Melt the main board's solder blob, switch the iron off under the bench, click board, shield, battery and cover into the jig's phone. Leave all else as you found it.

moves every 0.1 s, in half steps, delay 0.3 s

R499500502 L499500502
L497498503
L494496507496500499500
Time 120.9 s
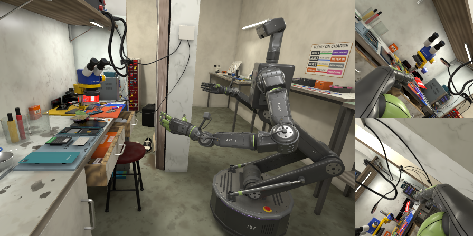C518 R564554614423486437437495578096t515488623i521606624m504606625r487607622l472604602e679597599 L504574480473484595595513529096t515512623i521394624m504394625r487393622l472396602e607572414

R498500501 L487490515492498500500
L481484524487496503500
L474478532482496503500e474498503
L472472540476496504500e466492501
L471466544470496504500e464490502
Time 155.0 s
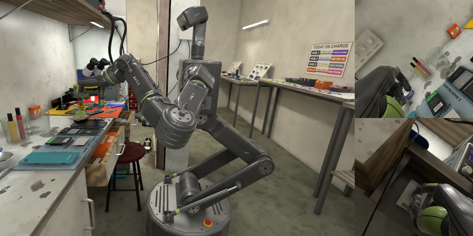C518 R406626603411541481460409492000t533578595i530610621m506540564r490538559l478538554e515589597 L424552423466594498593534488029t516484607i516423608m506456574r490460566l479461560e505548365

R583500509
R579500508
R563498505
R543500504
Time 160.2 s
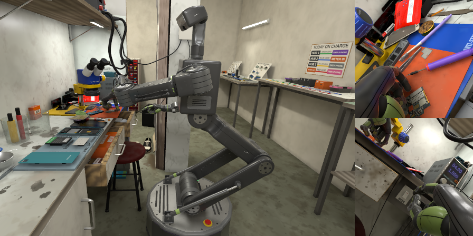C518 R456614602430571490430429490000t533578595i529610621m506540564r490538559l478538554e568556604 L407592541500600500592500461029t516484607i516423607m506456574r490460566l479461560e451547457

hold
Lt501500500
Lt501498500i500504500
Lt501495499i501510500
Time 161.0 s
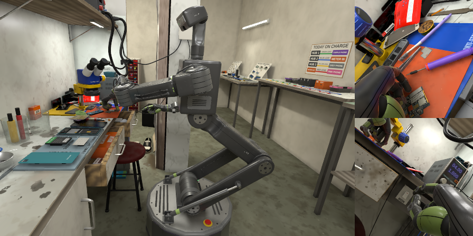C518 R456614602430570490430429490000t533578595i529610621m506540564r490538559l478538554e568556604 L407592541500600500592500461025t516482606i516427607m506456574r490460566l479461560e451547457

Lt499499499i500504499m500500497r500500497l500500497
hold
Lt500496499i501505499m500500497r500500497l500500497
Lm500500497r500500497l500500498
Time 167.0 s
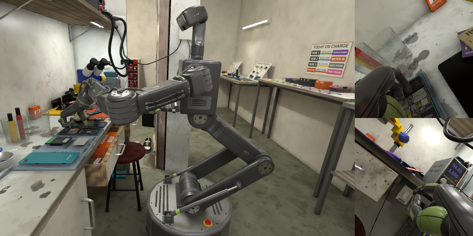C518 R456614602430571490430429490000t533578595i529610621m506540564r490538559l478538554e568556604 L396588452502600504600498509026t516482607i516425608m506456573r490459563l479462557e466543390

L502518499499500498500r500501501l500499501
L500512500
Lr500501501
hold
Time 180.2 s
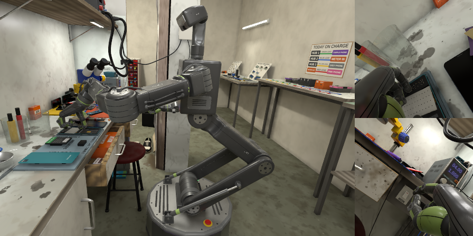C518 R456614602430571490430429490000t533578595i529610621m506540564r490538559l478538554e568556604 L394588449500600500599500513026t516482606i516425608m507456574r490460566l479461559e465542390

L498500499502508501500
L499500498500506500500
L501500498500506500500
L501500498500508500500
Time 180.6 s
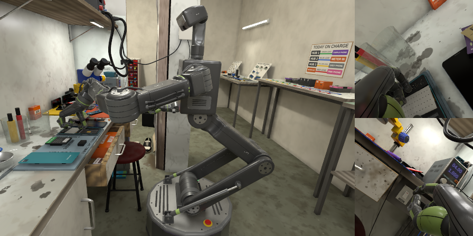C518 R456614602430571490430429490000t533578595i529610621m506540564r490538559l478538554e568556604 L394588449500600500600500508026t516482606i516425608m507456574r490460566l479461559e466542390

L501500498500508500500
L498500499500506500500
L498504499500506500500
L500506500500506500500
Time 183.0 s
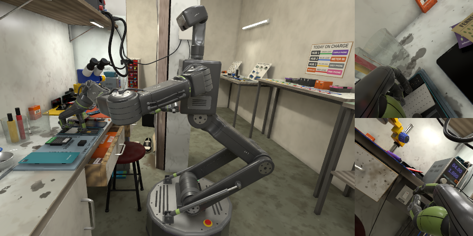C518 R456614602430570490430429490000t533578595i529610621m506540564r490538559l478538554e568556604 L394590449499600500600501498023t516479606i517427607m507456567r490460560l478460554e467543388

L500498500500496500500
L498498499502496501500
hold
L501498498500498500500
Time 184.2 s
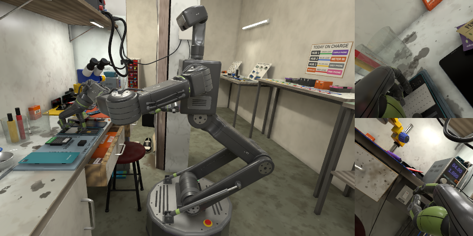C518 R456614602430571490430429490000t533578595i529610621m506540564r490538559l478538554e568556604 L394590449500600500600500504022t517479606i516427608m507456567r490459559l478460554e466543389

hold
hold
L499500498
hold
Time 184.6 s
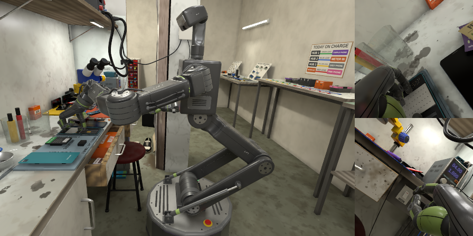C518 R456614602430571490430429490000t533578595i529610621m506540564r490538559l478538554e568556604 L394590449500600500600500507022t517479606i516427608m507456567r490459559l478460554e466543389

L499500498
hold
hold
Lt500499500i501502500
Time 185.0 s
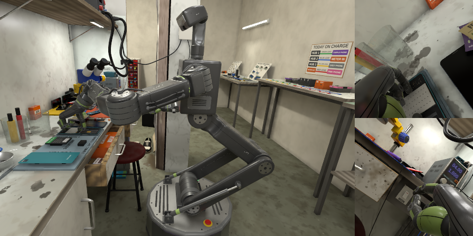C518 R456614602430571490430429490000t533578595i529610621m506540564r490538559l478538554e568556604 L394590449500600500600500507022t517479606i516427608m507456567r490459559l478460554e466543389

Lt499500500i500501500
Lt500502500i500498500
Lt499502500
Lt500502500m500500501r500500501l500500501
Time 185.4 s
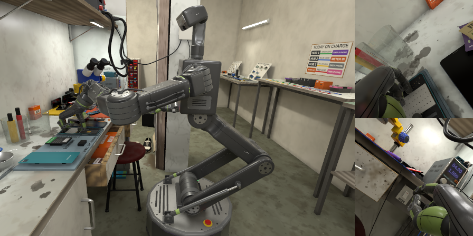C518 R456614602430571490430429490000t533578595i529610621m506540564r490538559l478538554e568556604 L394590449500600500600500507022t517479606i517427608m507456567r490459559l478460554e466543389

Li500499500m500500504r500500502l501501502
L499496498m500500505r500500503l501502503
L499490498m500500505r500499503l501502503
L501488498r500500503l500500502
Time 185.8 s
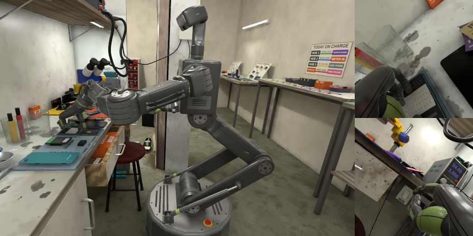C518 R456614602430571490430429490000t533578595i529610621m506540564r490538559l478538554e568556604 L394590449500600500600500507026t516481606i517425608m507456567r490459560l478460554e466543389

Lm500500502l500500502
Lr500500502
Lr500501501l500500501
Lr500501501l500499501
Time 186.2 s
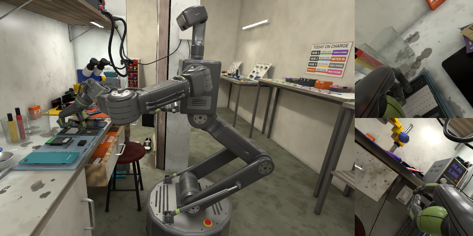C518 R456614602430571490430429490000t533578595i529610621m506540564r490538559l478538554e568556604 L394588449500600500600500507026t516482606i517425608m507456573r490458563l479462557e466543389

Lt501488500i501512500r500501501
hold
Li501507500
Li500503500
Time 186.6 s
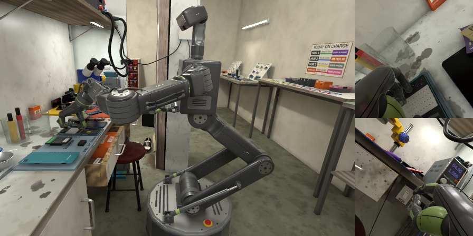C518 R456614602430571490430429490000t533578595i529610621m506540564r490538559l478538554e568556604 L394588449500600500600500507026t516482606i517425608m507456574r490459565l479461559e466543389

Lt500501500
Lt500503499i501506498m500500499r500500499l500500499
Lt500501500i500501500m500500501r500500501l501500500
Lt500497499i500504499m499500500r499500500
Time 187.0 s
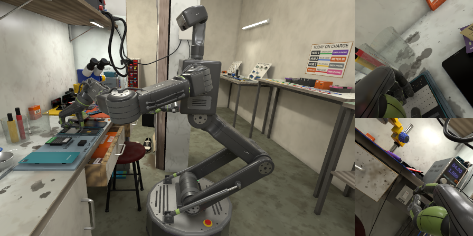C518 R456614602430571490430429490000t533578595i529610621m506540564r490538559l478538554e568556604 L394588449500600500600500507009t517470606i518435608m507456574r490460566l478461559e466543389

L498504499t501490497i501507497m500500498r500500498l500500498
L498512499t500498500i500499500m500500501r500500501l500500501
L501518498i499496501m500500501r500500501l500500501
L501520498
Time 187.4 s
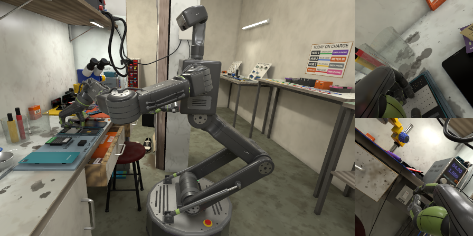C518 R456614602430571490430429490000t533578595i529610621m506540564r490538559l478538554e568556604 L394588449500600500600500507008t517471606i518439607m506457574r490460566l479461559e466543389

L501522498500498500500t500502501
L501528498i499496502
L501532498t500503503i499496503
hold
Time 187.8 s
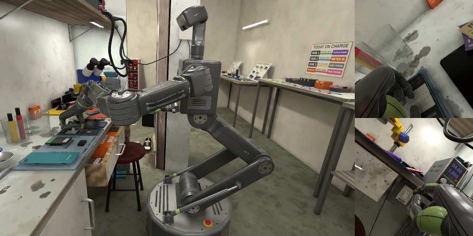C518 R456613602430570490430429490000t533578595i529610621m506540564r490538559l478538554e568556604 L394590449499600500600501507003t517467605i518440606m506457574r490460566l479461560e466544389

Li499495504
Lt501504504i499494504
Li499494505
L501518498t500517505i497479504
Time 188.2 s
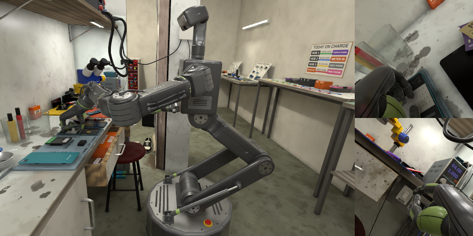C518 R456613602430570490430429490000t533578595i529610621m506540564r490538559l478538554e567556604 L394591449498600501600502508004t517467604i518440605m506457574r490460566l479461560e466545390

L501498498t498527510i495462512
L501478496499502498500t498535517i497456515
L500464492499508498500t497534513
L502470486499516498500t499510507i502487504e506476485
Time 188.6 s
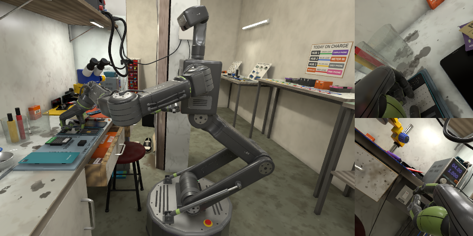C518 R456614602430570490430429490000t533578595i529610621m506540564r490538559l478538554e567556604 L394591449498600501600502508007t517469605i518437607m506457574r490460566l479461560e466545390

L500476479500526500500t500495502i501506502
L501488475500534500500t501489501i500515502
L501494475500536500500t500494500i499514501
L501496475500536500500
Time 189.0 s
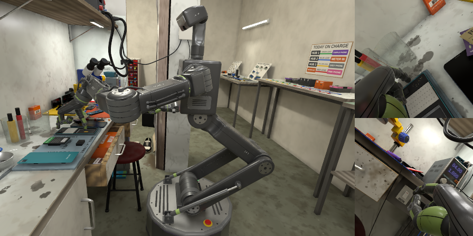C518 R456614602430571490430429490000t533578595i529610621m506540564r490538559l478538554e568556604 L394584448500600500600500501067t515507622i515394622m506457574r490460566l479461560e467541388

L499496473500536500500t498499500
L501496475500536500500
L501496475500536500500
L501496475500536500500t501500500
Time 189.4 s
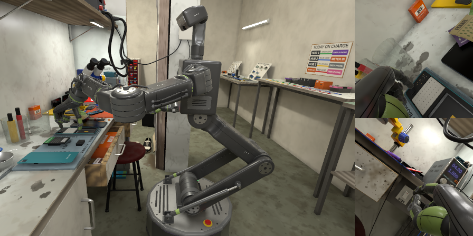C518 R456613602430570490430429490000t533578595i529610621m506540564r490538559l478538554e568556604 L395582443499600499597500475048t515496623i515410624m506457574r490460566l479461560e472539382

L501496473500536500500
L501496473500536500500
L501496475500536500500
L500496477500536500500
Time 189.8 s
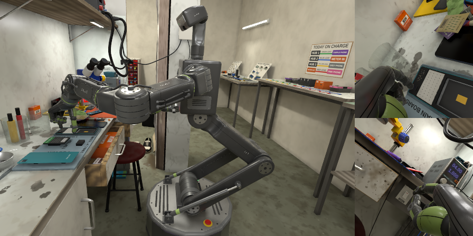C518 R456613602430571490430429490000t533578595i529610621m506540564r490538559l478538554e568556604 L395581437499600500585501447047t514495623i515410624m506457574r490460566l479461560e476538379

L501496475500536500500
L501496475500536500500e493494504
L501498475500536500500
L501496475500536500500
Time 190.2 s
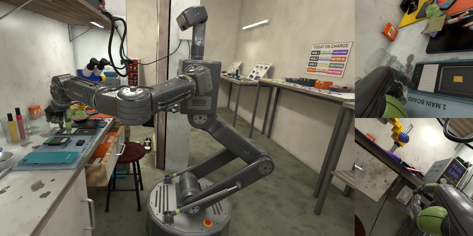C518 R456613602430570490430429490000t533578595i529610621m506540564r490538559l478538554e568556604 L395581433499600500570501429047t514496623i515410624m506457574r490460566l479461560e476539378

L500496477500536500500
L500496477500536500500
L501496475500536500500
L502496478500534500500
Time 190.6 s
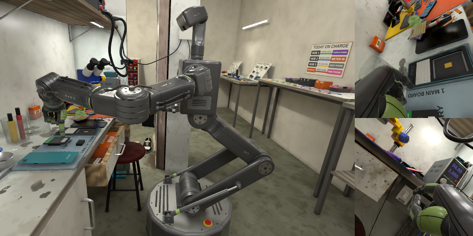C518 R456613602430571490430429490000t533578595i529610621m506540564r490538559l478538554e568556604 L395580427499600501549501413047t515496623i515410624m506457574r490460566l479461560e475538380

L502496478498532499500
L501496482498528499500
L499498487500520500500
L500498492500510500500
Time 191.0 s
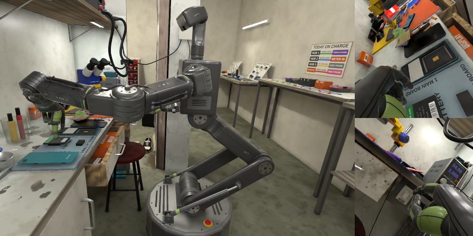C518 R456613602430571490430429490000t533578595i529610621m506540564r490538559l478538554e568556604 L396579422499600501524502403047t515496623i515410624m506457574r490460566l479461560e471538383

L501500496500504500500
hold
L500500500
hold
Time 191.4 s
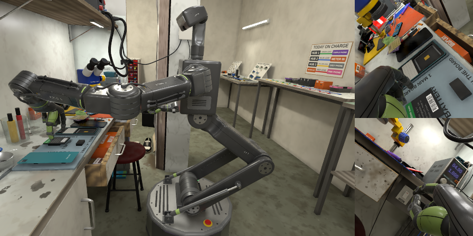C518 R456614602430571490430429490000t533578595i529610621m506540564r490538559l478538554e568556604 L396578419499600501508501400047t515496623i515410624m506457574r490460566l479461560e467538386

Lt501501500m500500501
Lt501504501i502495502m499499512
Lt500510501i505490502m499488533
Lt500513500i506487500m499458546
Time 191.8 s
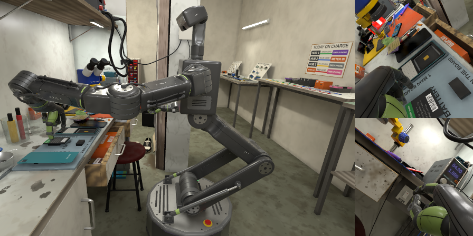C518 R456613602430571490430429490000t533578595i529610621m506540564r490538559l478538554e568556604 L396578419499600501508501400047t515496623i515410624m506457574r490460566l479461560e467538386

Lt500512499i507490499m501445536
Lm501456516
Lm501474502
hold
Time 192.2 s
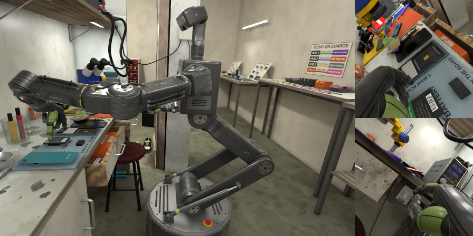C518 R456613602430571490430429490000t533578595i529610621m506540564r490538559l478538554e568556604 L396579419499600501508501400069t515506624i519399625m505443610r490460566l479461560e467538386

hold
hold
hold
hold
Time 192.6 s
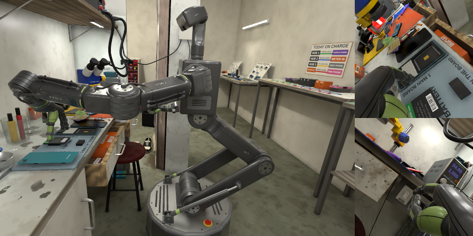C518 R456613602430571490430429490000t533578595i529610621m506540564r490538559l478538554e568556604 L396578419499600501508501400096t515512623i524396625m506394626r490460566l479461560e467538386

hold
hold
hold
hold
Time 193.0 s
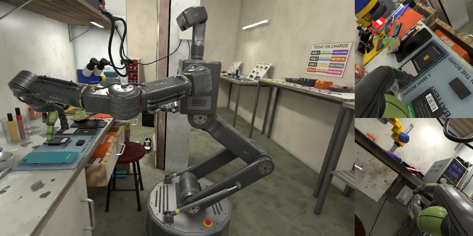C518 R456613602430571490430429490000t533578595i529610621m506540564r490538559l478538554e568556604 L396579419499600501508501400096t515512623i524396625m506394626r490460566l479461560e467538386

L494512498500498500500t500492502i500504501m500505500
L492522500499496502500t500483502i500512501m500512500
L492526500499496502500t500485501i500510500m500511500
L494522500499496502500t500491500i500506499m500511500
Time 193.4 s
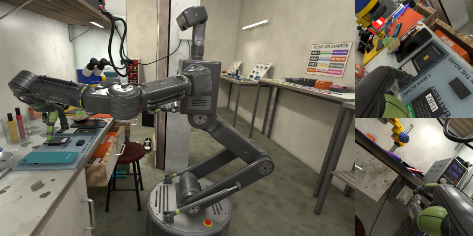C518 R456613602430571490430429490000t533578595i529610621m506540564r490538559l478538554e568556604 L396579419498600501508501400096t515512623i524396625m506394626r490460566l479461560e467538387

L496520499t500498499i500500499m500504500
L498514499t500499500i500503500m500505500
Lt500499500i500499500m500501500
L500502500t500491500i500503500m500504499r500500499l500500499
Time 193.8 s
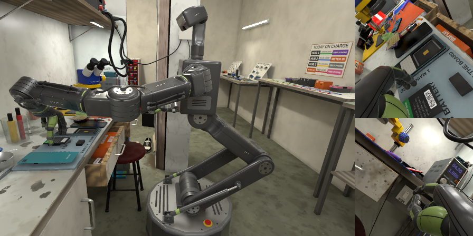C518 R456613602430571490430429490000t533578595i529610621m506540564r490538559l478538554e568556604 L394584419497600501511501401072t515496625i523408626m506408626r490460566l479461560e467540387

Lt499500500m500501500r500500499l501500500
Lt500491500i500505500m500505500l500500499
Lt500497500i500504500m500505500r500500501l500500501
Li500509500m500505500
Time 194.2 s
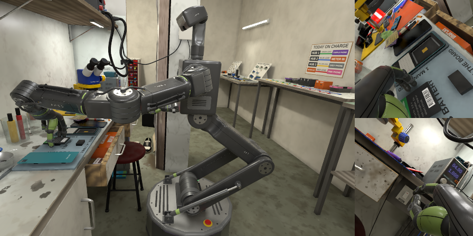C518 R456613602430571490430429490000t533578595i529610621m506540564r490538559l478538554e568556604 L394586419497600501511501401068t515493625i524409626m506411625r490460566l479461560e467541387

Lt500498500i500504500m500505500
Li500504500m500505500
Lt500499500i500500499m500501500r500500499l501500499
Lt500495500i500502500m500501500r500500497l501500497
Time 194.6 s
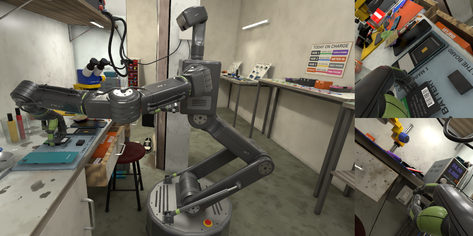C518 R456613602430571490430429490000t533578595i529610621m506540564r490538559l478538554e568556604 L394586419497600501511501401055t515488625i523418626m506417625r490460566l478461560e467541387

Li500501500
Lt500494499i500503500m500502499r500500497l500500497
Lm500503499r500500497
Lr500500497l500500498
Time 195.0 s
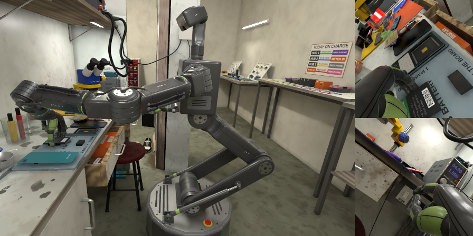C518 R456614602430571490430429490000t533578595i529610621m506540564r490538559l478538554e568556604 L394586419497600501511501401054t515487625i524418625m506418625r490460565l479461559e467541387

Li500503500r500499498l500499498
L500496500t500494500m500503500r500499498
L502486501
L504476507501500504500
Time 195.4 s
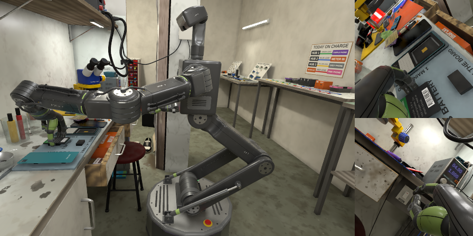C518 R456614602430571490430429490000t533578595i529610621m506540564r490538559l478538554e568556604 L394586419497600501511501401053t515486624i524419625m506419625r490460561l479461556e467541387

L515476527499500512500e525492472
L528480549499500518500
L537484567499500518500
L541490574500500515500
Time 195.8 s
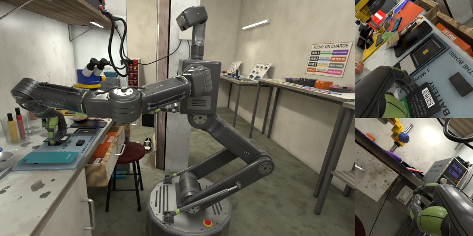C518 R456614602430571490430429490000t533578595i529610621m506540564r490538559l478538554e568556604 L395583421495600501511501401053t515486625i524419625m506419625r490459560l478460554e470540384

L538498571501502504500
L533506566502504494500
L528512562502504486500
L524514555503502482500e478504521
